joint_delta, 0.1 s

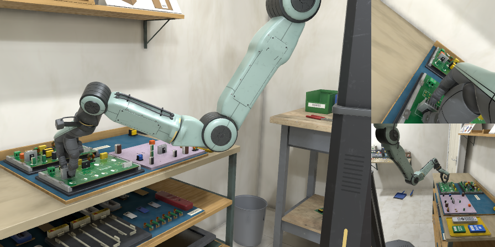R joints -39 24 89 -31 -87 48, 627 312 61, 5 -1 -100, 96 -27 5, 6, tips 20 38 148, 22 72 150, 9 54 76, -14 52 67. Torso joints 678. Base. Camera -158 1022 418, 47 -86 -21, -87 -49 1

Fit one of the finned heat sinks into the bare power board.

R500500504500497498501t501499500i500501500m500500500r500499501 B500500500
